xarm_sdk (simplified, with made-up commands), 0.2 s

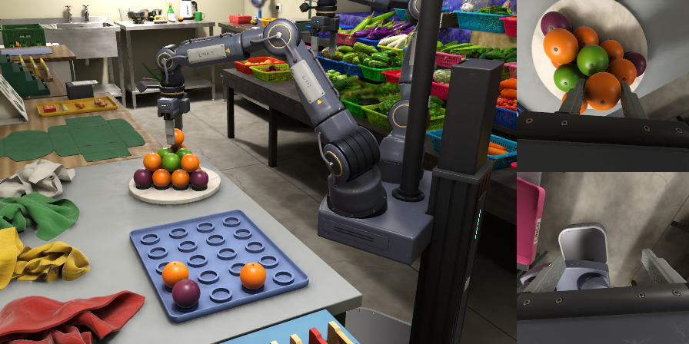R 385 -226 330, 0 0 -100, 0 -100 0, 110. L 558 320 141, 0 0 -100, 38 -93 0, 48. Base. Camera -442 1309 586, 54 -76 -37, -81 -58 0
right.set_servo_cartesian([384.7, -225.7, 329.8, -179.9, 0.1, -0.1])
right.set_gripper_position(850)
left.set_servo_cartesian([557.7, 319.8, 141.4, -179.8, -0.1, 22.1])
left.set_gripper_position(371)
base.move(0.0, 0.0, 0.0)

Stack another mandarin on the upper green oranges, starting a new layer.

right.set_servo_cartesian([384.7, -225.6, 329.8, -180.0, 0.0, -0.1])
left.set_servo_cartesian([558.7, 319.5, 131.0, -179.9, -0.1, 22.1])
left.set_gripper_position(344)
base.move(0.1, -0.1, 0.0)
